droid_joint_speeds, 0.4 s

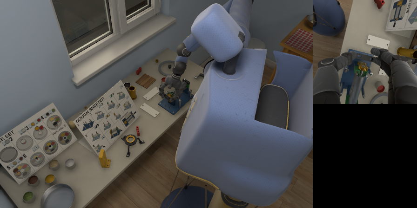R joints 70 90 -115 131 -35 -24 120, 398 -455 168, 21 19 -96, 97 -14 18, 43, tips 0 -34 177, 15 25 177, -15 38 179. Torso joints 910. Base. Camera 46 692 1523, 23 -60 -77, -93 -35 0

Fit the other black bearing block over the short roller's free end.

[0.18, 0.37, 0.02, -0.33, -0.09, 1.00, -0.25, 0.79, 0.000, -0.008, 0.002, 0.000, 0.007, 0.003, 0.000, 0.007, 0.002, 0.001, 0.000, 0.000, 0.002]
